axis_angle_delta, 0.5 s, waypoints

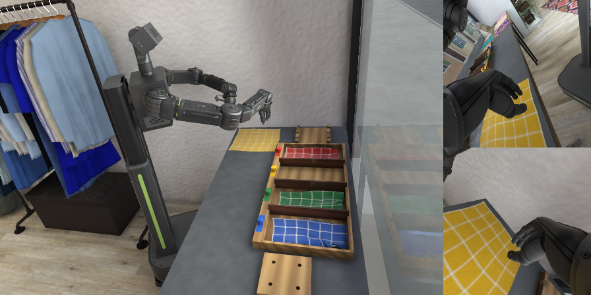R 590 23 97, 0 -1 -100, 25 97 -1, 16, tips 13 25 104, 17 53 106, 3 54 105, -11 54 102, -23 56 92. L 416 69 96, 0 0 -100, 25 97 0, 17, tips 13 -24 104, 18 -54 105, 4 -54 105, -11 -55 102, -23 -56 91. Base. Camera 157 -1466 844, 11 86 -49, 97 -20 -15

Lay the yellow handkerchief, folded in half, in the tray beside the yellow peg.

right position: 0.8 -1.8 -0.9; rotation: 0.02 -0.02 -1.00 4.1; gripper: 2.9; thumb: 0.0 -0.8 0.0; index: 0.0 0.8 0.0; middle: 0.0 0.8 0.0; ring: 0.0 0.8 0.0; little: 0.0 0.8 0.0
left position: 1.5 -0.8 -1.6; rotation: -0.08 -0.01 -1.00 6.2; gripper: 3.3; thumb: 0.0 0.9 0.0; index: 0.0 -0.9 0.0; middle: 0.0 -0.9 0.0; ring: 0.0 -0.9 0.0; little: 0.0 -0.8 0.0
base: 0.0 0.0 0.0
